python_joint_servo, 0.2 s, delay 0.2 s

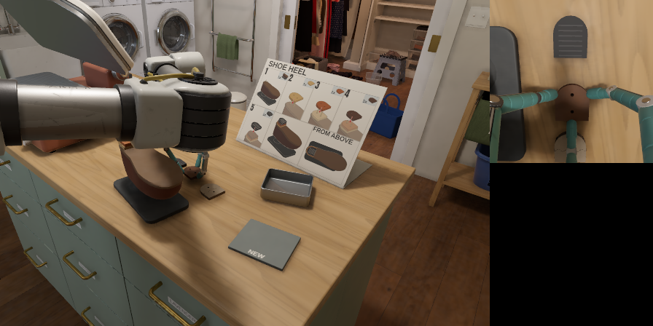R joints 80 29 -90 92 81 -85 104, 620 -94 25, 0 0 -100, 76 -65 0, 47, tips 0 -29 199, 27 16 199, -26 16 199. Torso joints 427. Base. Camera 44 -702 543, 69 51 -51, 61 -79 4
arm.servo_j([1.397, 0.509, -1.570, 1.602, 1.405, -1.489, 1.808])
arm.gripper.move(0.047)
arm.move_thumb(0.000, -0.029, 0.199)
arm.move_index(0.027, 0.016, 0.199)
arm.move_middle(-0.026, 0.016, 0.199)
torso.move(0.427)
base.move(0.000, 0.000, 0.000)

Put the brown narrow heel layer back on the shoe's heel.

arm.servo_j([1.442, 0.519, -1.538, 1.635, 1.446, -1.544, 1.824])
arm.gripper.move(0.033)
arm.move_thumb(0.000, -0.014, 0.195)
arm.move_index(0.006, 0.003, 0.193)
arm.move_middle(-0.006, 0.004, 0.193)
